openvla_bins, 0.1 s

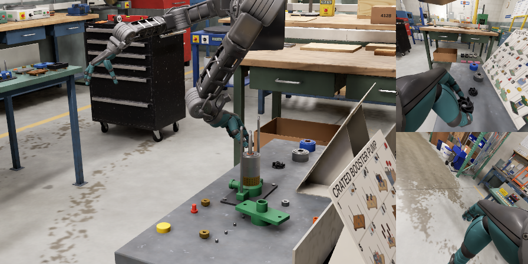R -402 -210 2227, 2 95 30, -100 3 -3, 96, tips 15 -12 123, 21 106 124, 4 106 125, -13 107 122. L 154 28 1702, 60 79 10, -24 30 -92, 25, tips 16 -17 124, 15 -70 125, 6 -45 64, -10 -43 57. Base. Camera 663, -2 -95 -30

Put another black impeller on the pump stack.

128 128 128 128 128 128 255 128 128 128 128 128 128 128 128 128 128 128 128 124 120 112 128 135 130 26 129 126 128 129 129 128 128 128 128 128 128 128 128 128 128
